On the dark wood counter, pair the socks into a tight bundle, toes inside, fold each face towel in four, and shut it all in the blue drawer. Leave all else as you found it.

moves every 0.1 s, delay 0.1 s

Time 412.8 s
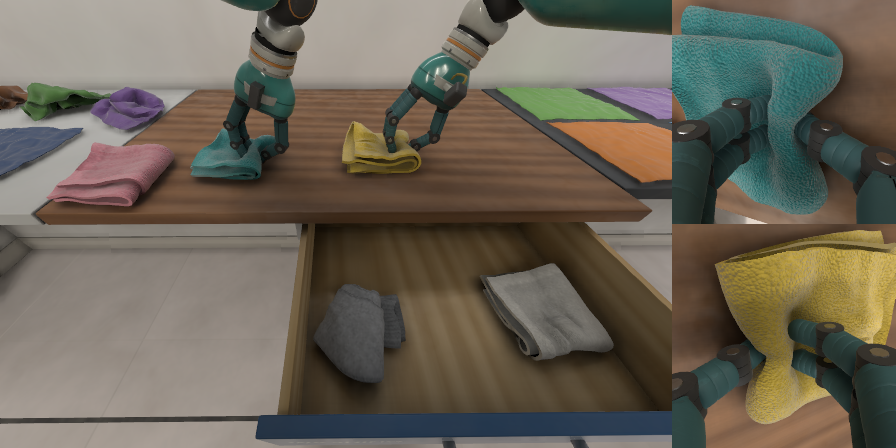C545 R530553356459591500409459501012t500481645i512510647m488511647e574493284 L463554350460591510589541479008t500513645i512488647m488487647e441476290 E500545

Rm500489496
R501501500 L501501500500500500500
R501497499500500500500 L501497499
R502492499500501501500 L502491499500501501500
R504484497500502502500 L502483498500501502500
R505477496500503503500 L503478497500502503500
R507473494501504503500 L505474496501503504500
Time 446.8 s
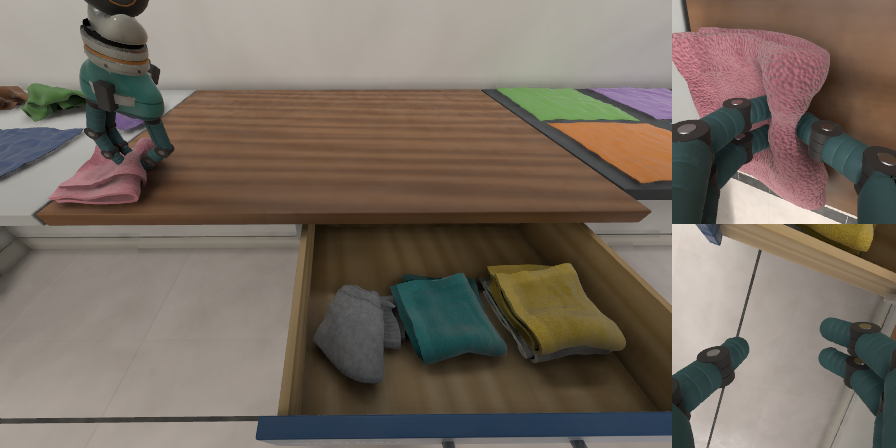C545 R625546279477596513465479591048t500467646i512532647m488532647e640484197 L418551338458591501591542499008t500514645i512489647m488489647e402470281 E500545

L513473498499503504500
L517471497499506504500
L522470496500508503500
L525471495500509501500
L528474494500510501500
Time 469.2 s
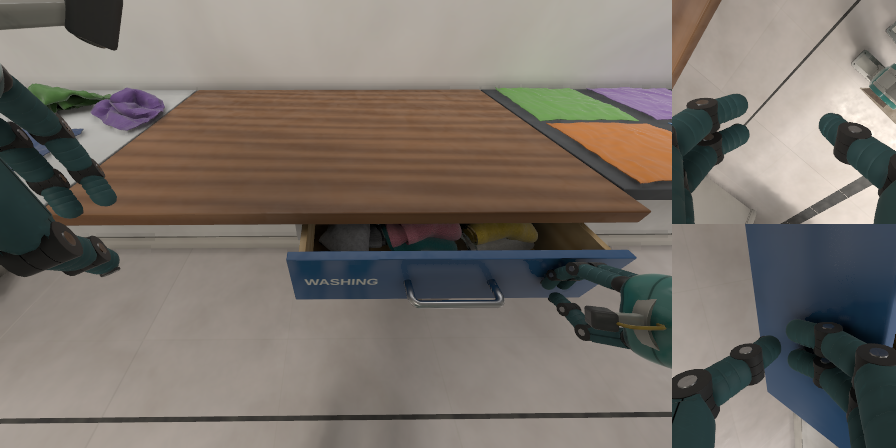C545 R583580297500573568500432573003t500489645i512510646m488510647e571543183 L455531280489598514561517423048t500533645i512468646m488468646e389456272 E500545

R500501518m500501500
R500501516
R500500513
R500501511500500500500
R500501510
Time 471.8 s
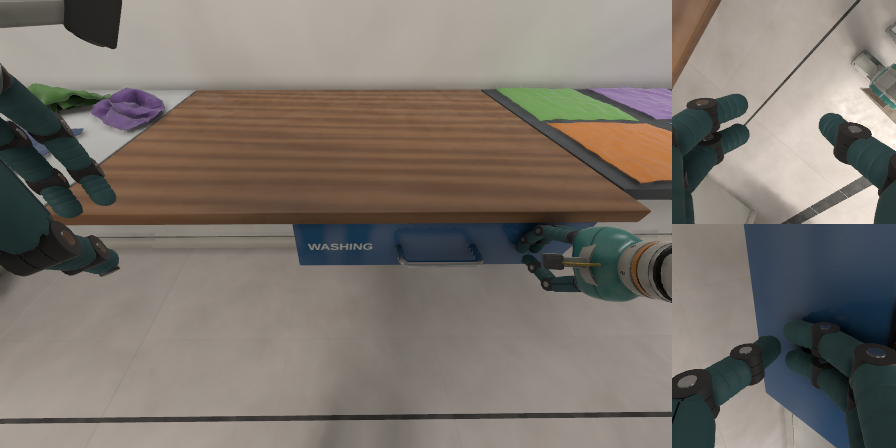C545 R583580313500572569499431572001t500489645i512507646m488508646e573545198 L455531280489598514561518423048t500533645i512468646m488468646e389455272 E500545

Ri500503501m500503501
Ri500504501m500504501
R500501501i500505501m500505501
Ri500506501
Rm500505501
Ri500506502m500505502
hold
Rm500505502
R499499500499499500500t500492500i500514501m500513501
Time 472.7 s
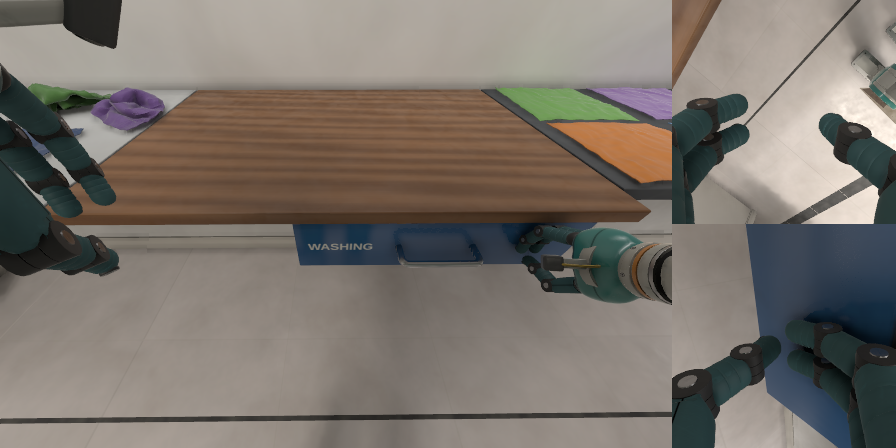C545 R583580312500572569499431572003t500489645i512509646m488510646e573545198 L455531280489598514561518423048t500533645i512468646m488468646e389455272 E500545

R499499495498499500500t500483500i500525500m500524500
R500498488496499500500t500476500i500534499m500533499
R501496483495498500500t500478500i500537497m500537497
R502495478494498499500t500486500i500530496m500529496
R503494473493498498500i500511499m500511499
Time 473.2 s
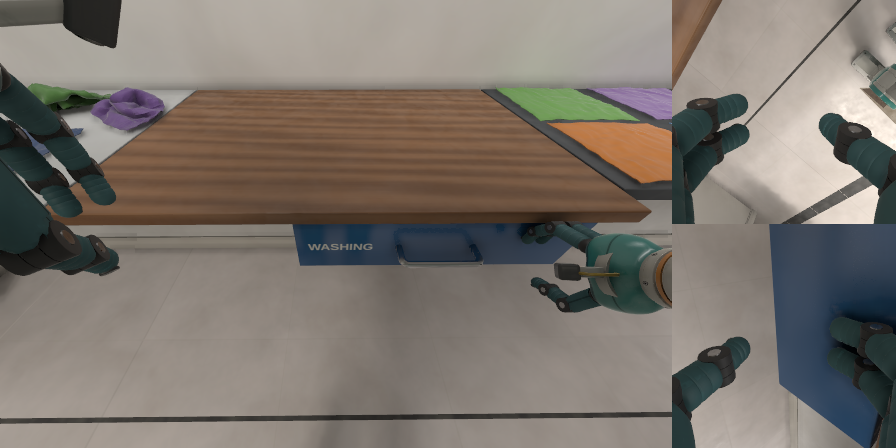C545 R583579306499576565497435576061t500465646i512544645m488544646e574545195 L455531280489598514561518423048t500533645i512468646m488468646e389455272 E500545

R504492471492498499500i500493501m500493501
R505490471492498499500i500486503m500487503
R506487472493498498500i500488502m500488502
R507486473493498499500i500493501
R508485475493498499500
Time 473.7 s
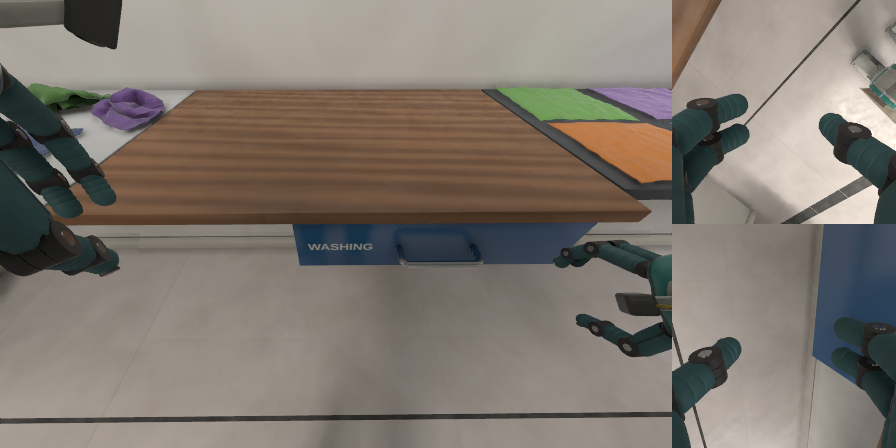C545 R586574290499584554493446584061t500461646i512540646m488540647e579542187 L455531280489598514561518423048t500533645i512468646m488468646e389455272 E500545

R507485477494498499500
R507486480494498499500e508496494
R506488483495499499500e507497496
R505490487497499499500e507496498
R504493490497499500500
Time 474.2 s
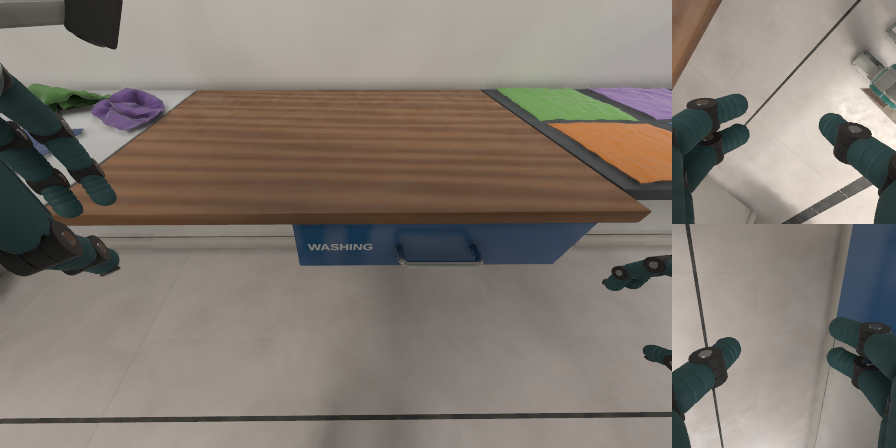C545 R589567279500589545489455589060t500461646i512538647m488538647e585540182 L455532280489598514561517423048t500533645i512468646m488468646e389455272 E500545

R503494495
hold
hold
hold
hold
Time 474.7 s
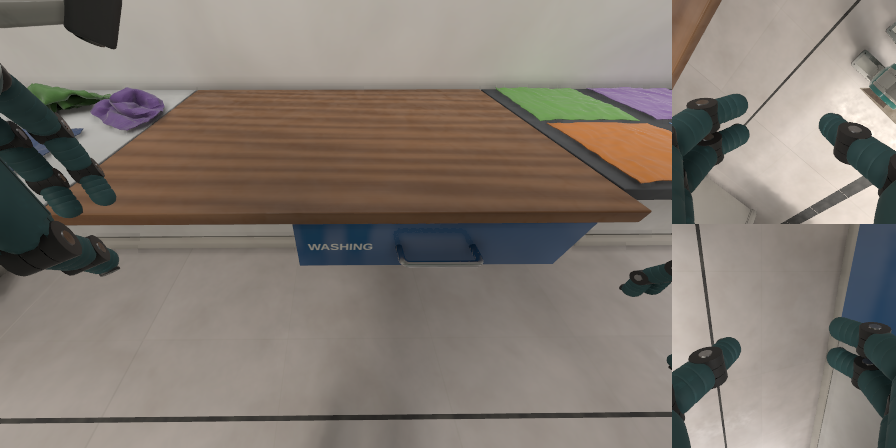C545 R590565277499590544489457589060t500461646i512538647m488538647e587539181 L455531280489598514561518423048t500533645i512468646m488468646e389455272 E500545

hold
hold
hold
hold
hold
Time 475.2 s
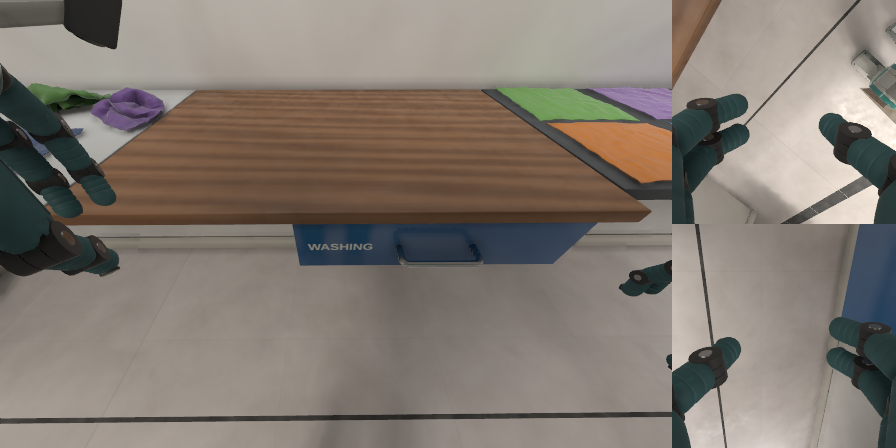C545 R590565277499590544489457589060t500461646i512538647m488538647e587539181 L455531280489598514561518423048t500533645i512468646m488468646e389455272 E500545

done
